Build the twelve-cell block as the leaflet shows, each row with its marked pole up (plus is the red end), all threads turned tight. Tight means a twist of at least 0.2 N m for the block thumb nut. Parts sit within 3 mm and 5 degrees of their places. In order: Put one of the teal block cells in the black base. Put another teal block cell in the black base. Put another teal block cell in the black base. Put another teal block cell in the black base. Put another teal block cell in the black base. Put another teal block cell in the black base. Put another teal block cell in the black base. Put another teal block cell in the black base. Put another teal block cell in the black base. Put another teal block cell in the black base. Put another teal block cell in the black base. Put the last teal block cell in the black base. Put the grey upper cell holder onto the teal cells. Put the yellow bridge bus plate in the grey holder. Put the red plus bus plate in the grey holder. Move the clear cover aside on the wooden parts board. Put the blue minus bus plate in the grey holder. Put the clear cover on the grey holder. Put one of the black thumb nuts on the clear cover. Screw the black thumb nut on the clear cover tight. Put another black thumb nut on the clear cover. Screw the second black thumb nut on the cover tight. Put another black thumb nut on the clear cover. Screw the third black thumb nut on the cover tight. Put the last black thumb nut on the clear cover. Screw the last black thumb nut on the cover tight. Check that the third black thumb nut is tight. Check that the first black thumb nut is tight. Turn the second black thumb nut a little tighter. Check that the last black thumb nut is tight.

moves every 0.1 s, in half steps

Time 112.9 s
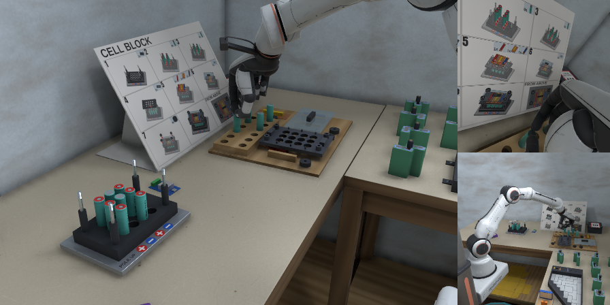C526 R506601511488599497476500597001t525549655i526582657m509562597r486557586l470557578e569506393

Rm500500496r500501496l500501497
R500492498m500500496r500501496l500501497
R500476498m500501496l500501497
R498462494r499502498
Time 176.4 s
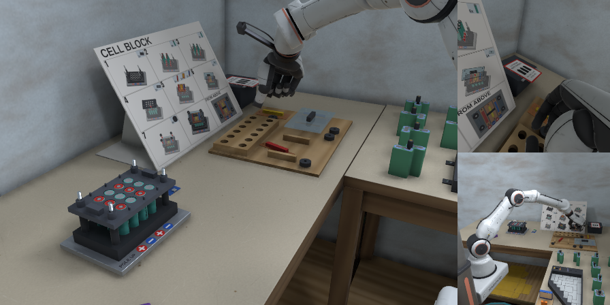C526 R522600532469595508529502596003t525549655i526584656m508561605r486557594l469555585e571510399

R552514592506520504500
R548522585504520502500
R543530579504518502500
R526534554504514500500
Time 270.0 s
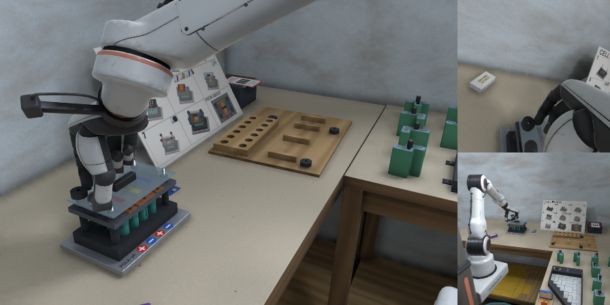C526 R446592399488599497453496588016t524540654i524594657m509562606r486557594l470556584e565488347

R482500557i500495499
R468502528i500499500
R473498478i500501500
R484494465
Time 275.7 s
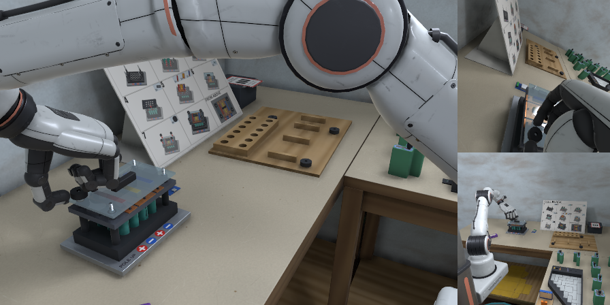C526 R440593400494599510569496573016t524540655i524593657m509561605r486557594l470556584e525516350

R506492500500442500500
R506494500500436502500
R504496502500436502500
R504496502502436502500
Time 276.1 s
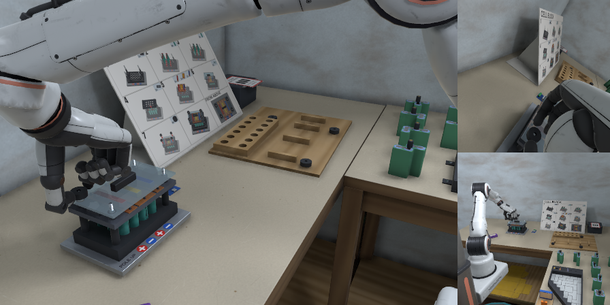C526 R440593400490599506527497596016t524540655i524593657m509561605r486557594l470555584e539502348

R504496502502436502500
R504496502500436502500
R504496502500436502500
R504496502500436502500
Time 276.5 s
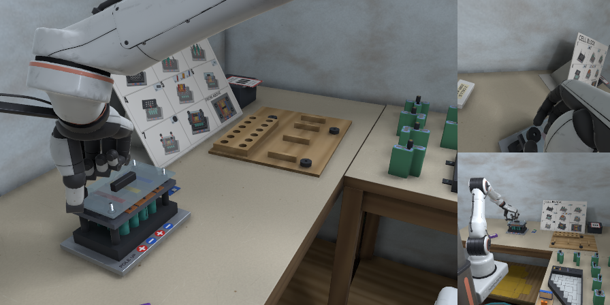C526 R440593400489599501478497598016t524540655i524593657m509561605r486557594l470555584e553493347

R502498502500436502500
R502500502500436502500
R504500504500450502500
R504496504500476504500
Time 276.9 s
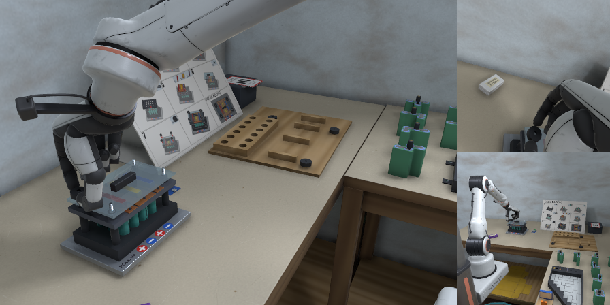C526 R440593400489599496442497581016t524540655i524593657m509561605r486557594l470555584e561490349

hold
hold
hold
Rt500505500i500495500
hold
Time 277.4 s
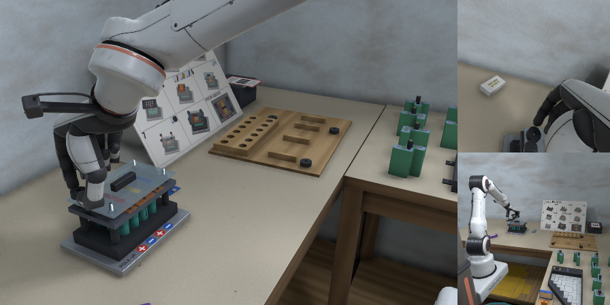C526 R440593400488599496441496581014t524541655i524592657m509561605r486557594l470555584e562490349

Rt500501500i500495500
Rt500498500i501495500
Ri501495500
Ri500498500
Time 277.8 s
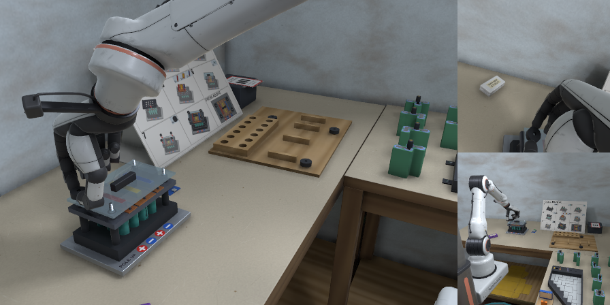C526 R440593400488599496441496581012t524541655i525587657m509561605r486557594l470555584e562490349

Rt501507498i501494497m500500499r500500498l500501499
Rt501514495i502488494m500500496r500500496l501501497
Rt502518493i503484491m500500495r500500496l501501496
Rt502517493m500500495r500500496l501501496
Rt502518493i503483492m500500495r500500496l501501496
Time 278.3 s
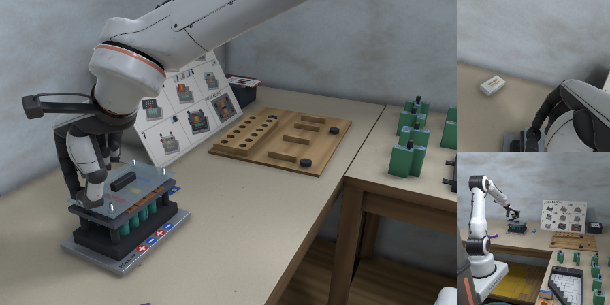C526 R440593400488599496441496581008t524544654i526585656m509561601r486557590l470556581e562490349

Ri503483492m500500496r500500496
R502498498500508500500m500500496r500501496l500501497
R502498498500522500500m500500496r500501496l500500497
R502498498500532500500m500500496r499501496l500501497
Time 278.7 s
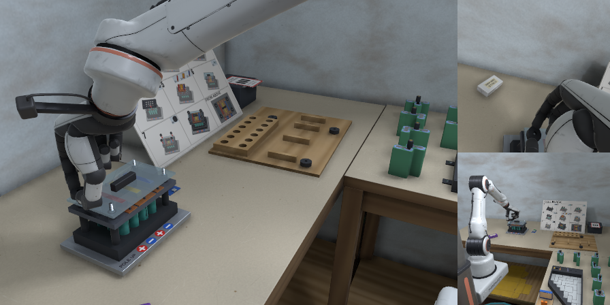C526 R440593400488599497448496585008t524544654i525585656m509562594r486557584l470558576e561490349

R502498498500536500500m500501496r499501496l500501497
R502498498500536500500
R502498500500534500500m500502498r500502498l500501498
R502498498500536498500
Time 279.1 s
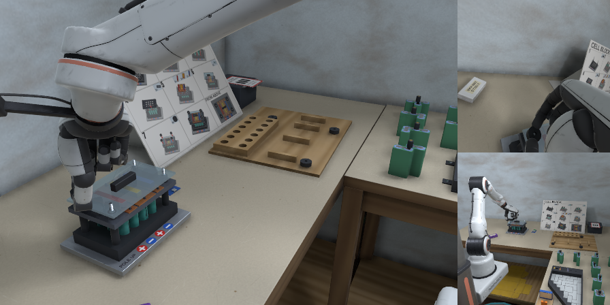C526 R440593400487599500472497596009t523544654i525585656m509563590r486559580l469559573e556492348

R502498498500536498500
R502498498500536500500m500500499r499502499
R502498498500536500500
R502498500500534498500
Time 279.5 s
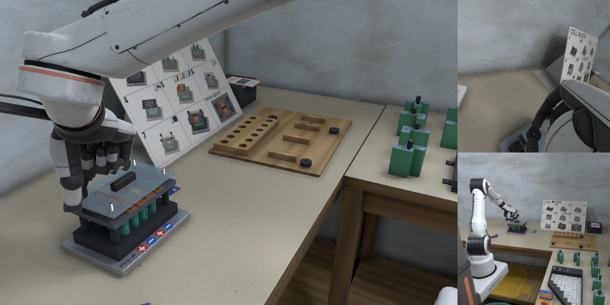C526 R440593400487599503498497600009t523544654i525585657m509564589r485561579l469559572e550495347

R500498500500534498500
R500498498500536498500
R502498498500536500500
R502498500500536500500
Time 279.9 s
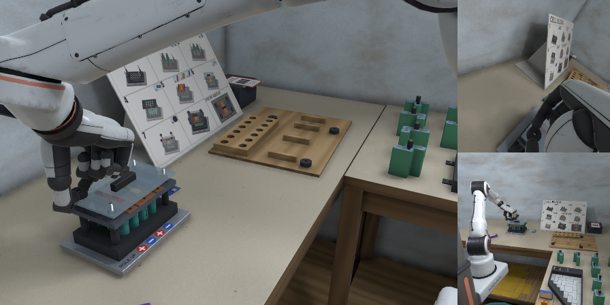C526 R441593400489599506524497597009t523544654i525585657m509564589r485561579l469559572e542500347

R500498500500536498500
R500498500500534498500
R500498500500534500500
R500498500500536500500
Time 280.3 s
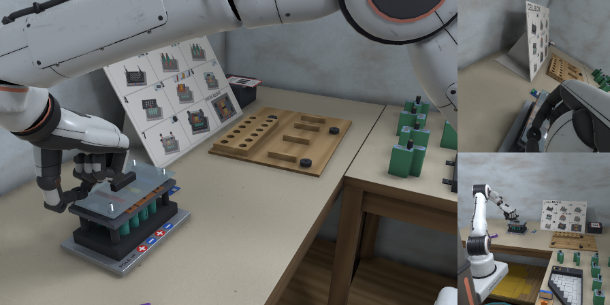C526 R441593400491599509549497587009t523544654i525585657m509564589r485561579l469559572e534506348

R500498500500536500500
R502498500500536500500t505518492
R502498502498536500500
R500498502498528498500
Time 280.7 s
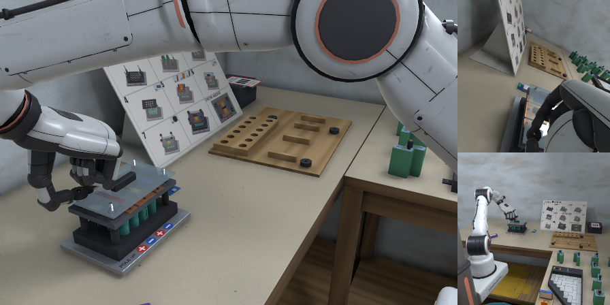C526 R441593400493599511568497573009t523544654i525585657m509564589r485561579l469559572e526515350

hold
hold
R502498502
hold
R502498500
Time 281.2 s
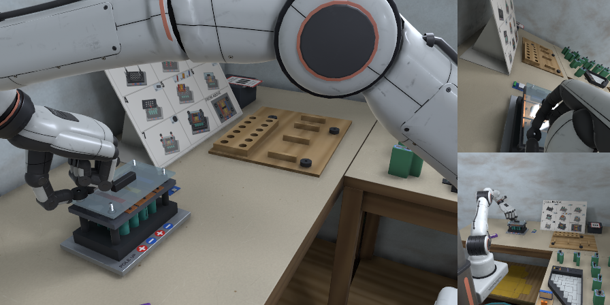C526 R441593400495599511574496567009t523544654i525585657m509564589r485561579l469559572e524517350

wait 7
R502498500t503512495i502488494
Rt501504499i501496499r501500500l499500500
Rt500499500i500501500
Rt500499500i500501500
Rt500498499i500501499
Rt500498500i500501500r499500500l501500500
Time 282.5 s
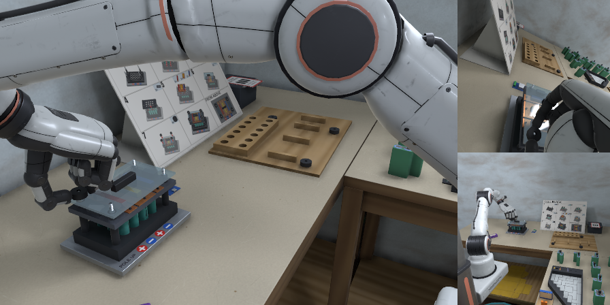C526 R441593400495599511574496567012t523543655i525588657m509564589r486561579l468559572e524517350

Rt500495501i499506500m500499503r499499502l501500502
Rt501497500i499506499m500499508r499499505l502497507
Rt501499500i499504499m500499508r500498505l501498505
Rt501502500m500500509r500498509l501498507
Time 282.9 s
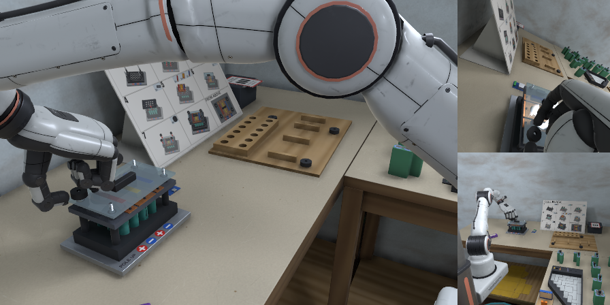C526 R441593400495599511574496567018t524539654i524594656m509562596r486559584l469557577e524517350

Ri500499500m500500508l500500504
Rt500501500m500500507r500501505l500501504
Rm500500503r500500503l501500502
Rm500500502
